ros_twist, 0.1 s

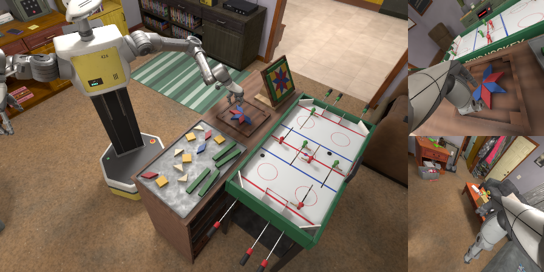R 375 -367 437, -1 0 -100, 91 -42 0, 104, tips 9 -10 133, 25 112 135, 7 113 135, -11 113 131. L 403 662 99, -1 -1 -100, -66 -75 1, 24, tips 14 -23 134, 17 -79 135, 7 -47 79, -11 -43 71. Base. Camera 1293 -21 1129, -56 30 -77, 46 89 0

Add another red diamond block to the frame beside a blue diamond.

right_twist: {linear: {x: 0.000, y: 0.000, z: 0.000}, angular: {x: 0.00, y: 0.00, z: 0.00}}
right_gripper: {position: 0.104}
right_thumb: {thumb_x: 0.000, thumb_y: 0.000, thumb_z: 0.000}
right_index: {index_x: 0.000, index_y: 0.000, index_z: 0.000}
right_middle: {middle_x: 0.000, middle_y: 0.000, middle_z: 0.000}
right_ring: {ring_x: 0.000, ring_y: 0.000, ring_z: 0.000}
left_twist: {linear: {x: 0.037, y: -0.194, z: 0.133}, angular: {x: -0.06, y: 0.06, z: -0.52}}
left_gripper: {position: 0.024}
left_thumb: {thumb_x: 0.000, thumb_y: 0.000, thumb_z: 0.000}
left_index: {index_x: 0.000, index_y: 0.000, index_z: 0.000}
left_middle: {middle_x: 0.000, middle_y: 0.000, middle_z: 0.000}
left_ring: {ring_x: 0.000, ring_y: 0.000, ring_z: 0.000}
cmd_vel: {linear: {x: 0.000, y: 0.000}, angular: {z: 0.00}}
